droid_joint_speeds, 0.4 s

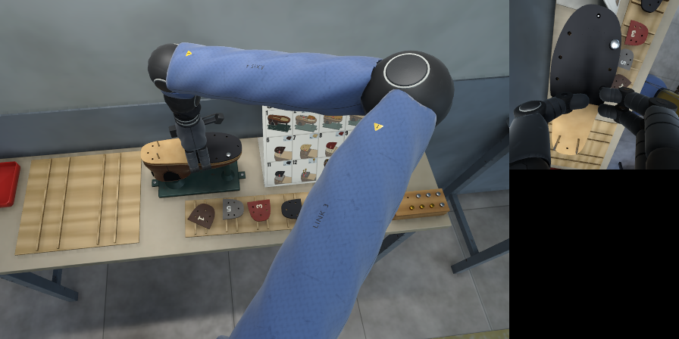R joints 108 40 -118 109 -71 7 -33, 722 -239 987, -1 -1 -100, -98 -17 1, 14, tips 0 -19 159, 15 17 154, -15 17 160. Torso joints 758. Base. Camera 198 -319 1898, 45 -7 -89, -12 -99 2

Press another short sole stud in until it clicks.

[0.10, 0.06, -0.03, 0.04, -0.03, 0.05, -0.07, 0.86, 0.000, -0.005, 0.000, 0.000, 0.011, 0.008, 0.000, 0.008, -0.001, 0.000, 0.000, 0.000, 0.000]
